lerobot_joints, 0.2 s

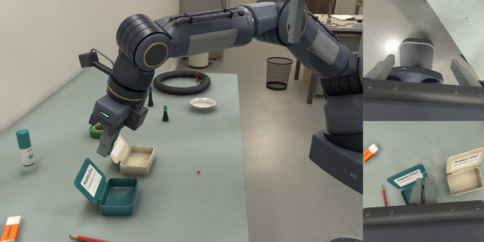R joints -8 61 -21 30 -21 76 58, 716 -309 902, 21 -33 -92, -85 -53 0, 4. L joints -47 41 -4 45 -12 107 41, 442 -59 1109, 0 0 -100, 0 -100 0, 110. Torso joints 397. Camera 962 237 1227, -56 -71 -42, -79 62 0
{"right_j1.pos": -7.8, "right_j2.pos": 61.4, "right_j3.pos": -21.4, "right_j4.pos": 30.4, "right_j5.pos": -20.9, "right_j6.pos": 75.8, "right_j7.pos": 57.9, "right_grip.pos": 4, "left_j1.pos": -46.6, "left_j2.pos": 41.2, "left_j3.pos": -4.5, "left_j4.pos": 45.4, "left_j5.pos": -12.2, "left_j6.pos": 107.0, "left_j7.pos": 40.7, "left_grip.pos": 100, "t1.pos": 397.0}

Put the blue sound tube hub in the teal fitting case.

{"right_j1.pos": -10.7, "right_j2.pos": 63.1, "right_j3.pos": -21.7, "right_j4.pos": 32.7, "right_j5.pos": -21.0, "right_j6.pos": 74.7, "right_j7.pos": 62.4, "right_grip.pos": 0, "left_j1.pos": -46.6, "left_j2.pos": 41.2, "left_j3.pos": -4.5, "left_j4.pos": 45.4, "left_j5.pos": -12.2, "left_j6.pos": 107.0, "left_j7.pos": 40.7, "left_grip.pos": 100, "t1.pos": 397.0}
